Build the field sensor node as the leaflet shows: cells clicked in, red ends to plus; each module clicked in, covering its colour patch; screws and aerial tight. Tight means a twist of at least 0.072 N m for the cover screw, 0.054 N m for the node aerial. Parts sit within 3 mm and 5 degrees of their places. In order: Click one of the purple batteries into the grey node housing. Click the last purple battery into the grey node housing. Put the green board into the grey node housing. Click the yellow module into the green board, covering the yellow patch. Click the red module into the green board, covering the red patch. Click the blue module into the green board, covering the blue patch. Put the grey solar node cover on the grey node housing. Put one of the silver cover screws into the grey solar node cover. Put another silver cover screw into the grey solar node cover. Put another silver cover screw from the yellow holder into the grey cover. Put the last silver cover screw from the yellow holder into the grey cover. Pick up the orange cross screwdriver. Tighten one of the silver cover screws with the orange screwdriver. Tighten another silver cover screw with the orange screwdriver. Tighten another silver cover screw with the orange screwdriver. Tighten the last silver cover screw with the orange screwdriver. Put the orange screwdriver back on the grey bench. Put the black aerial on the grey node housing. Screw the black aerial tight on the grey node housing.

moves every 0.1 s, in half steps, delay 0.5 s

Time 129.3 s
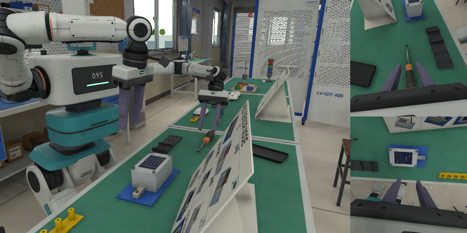C517 R466558427484599506462500407050e404495402 L534591506477581446408499539048e505535603

R495470516496406505500e491456537
R496472518494408505500e486464528
R497472520494408505500e487478512
R500472520495408504500e484490499
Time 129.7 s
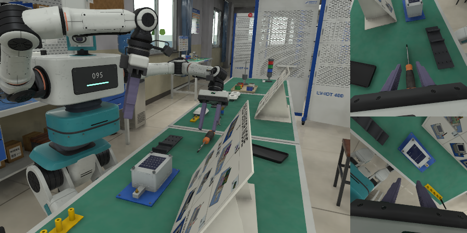C517 R465551431479597492533500405050e409493407 L534591506477581446408500539048e505535603

R501474522494408502500e481496492
R501474524493408500500e478498487
R501474527493408500500e475502481
R500476530494408499500e473508475
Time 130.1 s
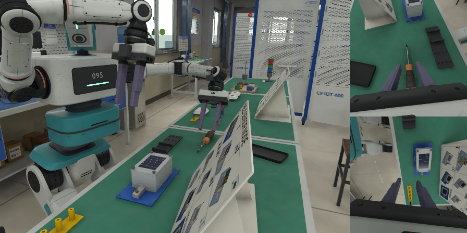C517 R464545435487596475587499451050e407483415 L534591506477581446408500539048e505535603

R500478533496408498500e471514469
R499480536495408496500e473520465
R499482538495408496500e477526463
R499490541496408495500e478536459
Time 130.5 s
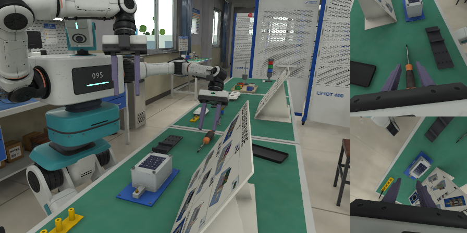C517 R464539440507594468598500521050e403482414 L534591506477581446408500539048e505535603

R496500541498410494500e483544458
R497508530499424496500e488546461
R499514516500444497500e491540469
R500512507499470498500e497524482
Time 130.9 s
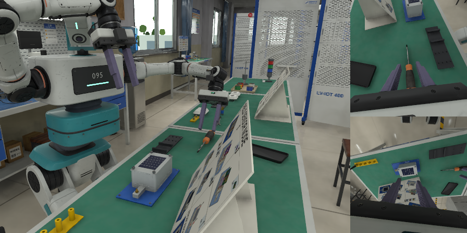C517 R464534448530592477560500580050e397485407 L534591506477581446408500539048e505535603

R500504503500492500500
hold
hold
L497518492500502500500
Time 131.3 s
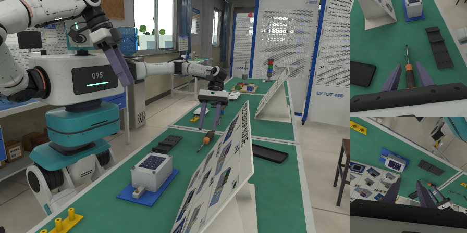C517 R463534455542591499502500600050e393493398 L534591506477581446408500539048e505535603

L496536488
L496542488
L496538491
L498532494499502498500
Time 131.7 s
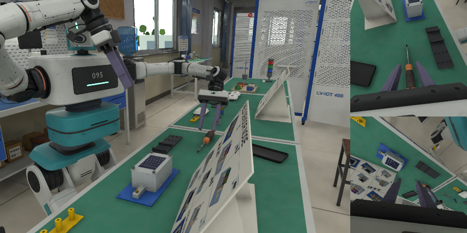C517 R463535456542591503493500600050e392497396 L534591506477581446408500539048e505535603

L502526499
L501516502
hold
hold
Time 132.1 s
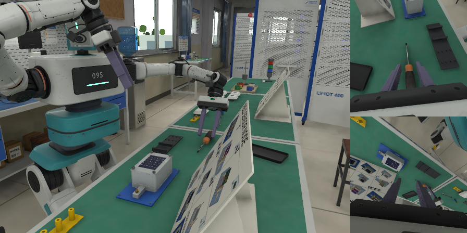C517 R463535456542591503494500600050e392497396 L533598503476581446408499540048e506536601

L500500500500500500460
L500500500500500500460
L500500500500500500460
hold
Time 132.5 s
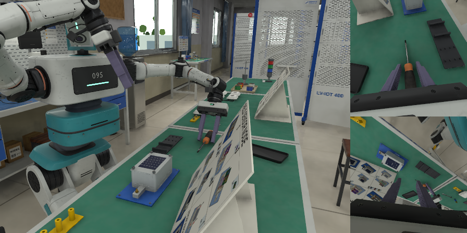C517 R463535456542591503494500600050e392497396 L533603503476581446409500541048e507538601

L500500500500500500460
L498500501501500502473
hold
L500500500
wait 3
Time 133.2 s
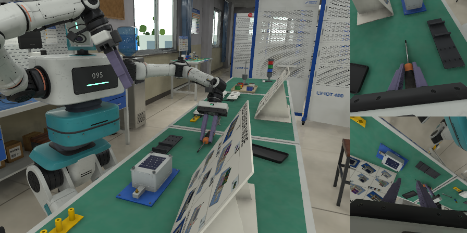C517 R463535456542591503494500600050e392497396 L533603503476581446409500541026e507538601

hold
L502480499
L502458499502496499500
L498444497508484497500
L494438492514472495500
L483440481522458496500
L470448470528448497500
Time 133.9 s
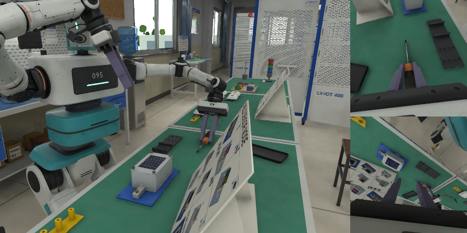C517 R463535456542591503494500600050e392497396 L533602503476581447409499541026e507538601

L459456463530444497500e530458447
L453464458531442501500
L449470456529440505500
L444476457527442509500
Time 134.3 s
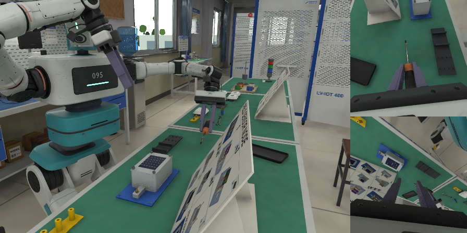C517 R463535456542591503494500600050e392497396 L532590502487586450403500525026e506535602

L440478455527442512500
L439480453527442515500
L436482453525442519500
L435480451523442520500e491464396
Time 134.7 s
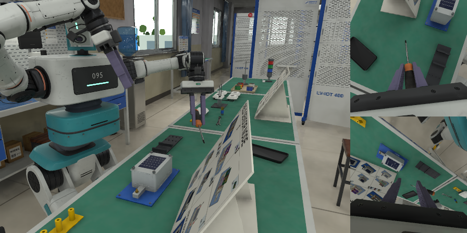C517 R463535456542591503494500600050e392497396 L523581493505595470402500482026e512526591

L435480451520442523500
L434480450515442523500
L432480447512442526500
L430478445512442529500
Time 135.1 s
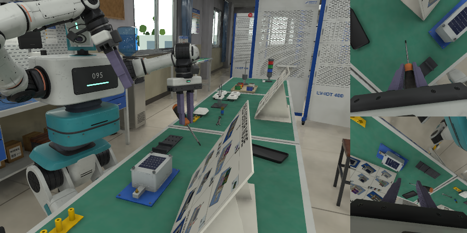C517 R463535456542591503494500600050e392497396 L509576483504600494419499441026e517516565

L432476444507444530500
L436474446505446529500
L448476454503454523500
L463480465501466517500
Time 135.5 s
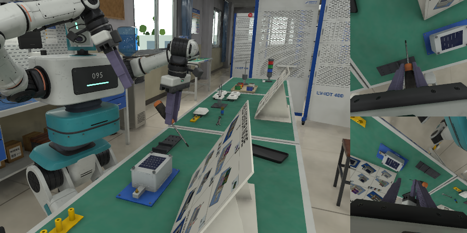C517 R463535456542591503494500600050e392497396 L495571472486599507453499412026e515510544

L481490482498482511500
L494496495
hold
hold
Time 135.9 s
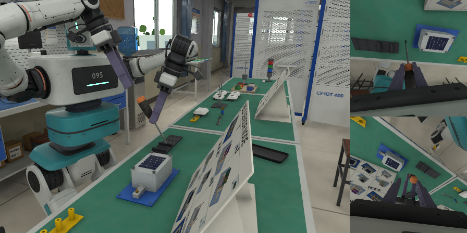C517 R463535456542591503494500600050e392497396 L480566460462593502494500400026e513511534

R504514499
R512528499500498500500
R517536499 L501500502502498499500
R518536501
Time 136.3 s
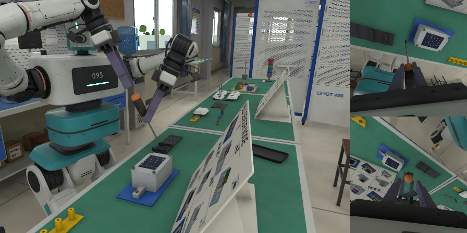C517 R463535456542591503494500600050e392497396 L476564456456590497506499400026e513512533

R517536502 L500500500500500500500
R517536502
R516536501
R516536501
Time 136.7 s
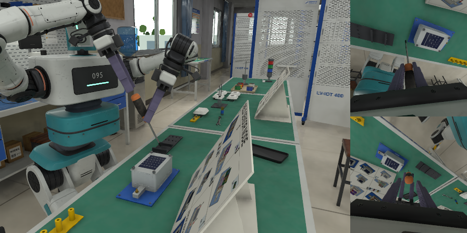C517 R465539455542591503493500600050e393498396 L476564456457590497506499400026e513511533

R516532501e510508500
R514528502
R506516501
hold
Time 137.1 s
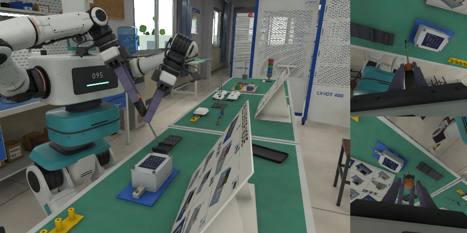C517 R469547456542591503493500600050e396502395 L476564456457590497506500400026e512511533

R500500500
R500500500501500502460
R500500500501500502460
R500498500500500500460
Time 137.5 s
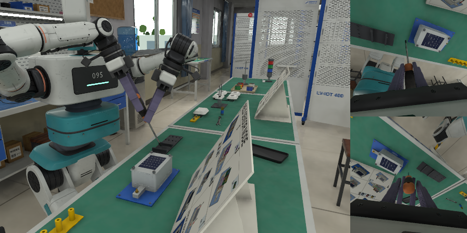C517 R472554456542591503493500600050e399504395 L476564456457590497506500400026e513511533

hold
R500500500
R500500500500500500467
hold
